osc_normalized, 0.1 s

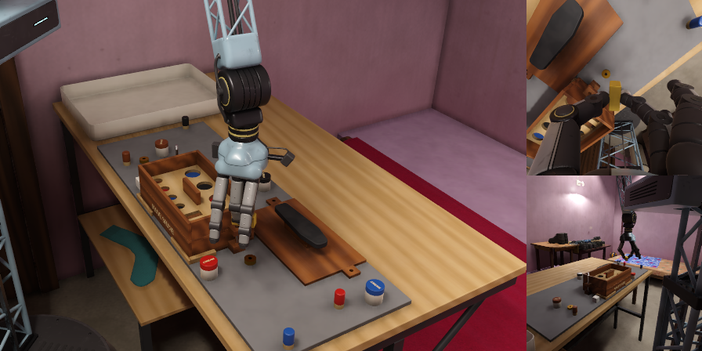R 646 25 170, 0 0 -100, -7 -100 0, 15, tips 0 -19 176, 30 97 175, 0 19 178, -30 98 175. Camera 889 -1025 891, -16 85 -51, 98 20 2

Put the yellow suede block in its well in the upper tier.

[-0.125, 0.076, -0.003, -0.005, -0.001, 0.161, 1.00, 0.000, 0.000, 0.000, 0.000, 0.000, 0.000, 0.000, 0.000, 0.000, 0.000, 0.000, 0.000]
